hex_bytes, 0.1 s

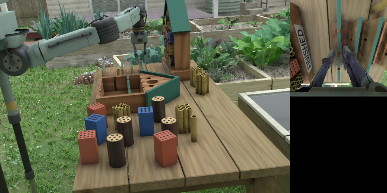R -51 412 1559, 0 100 0, -100 0 -9, 24. Base. Camera 505, -3 37 93, 100 7 0

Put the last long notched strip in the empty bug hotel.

8037FD841800800800CBD800800800
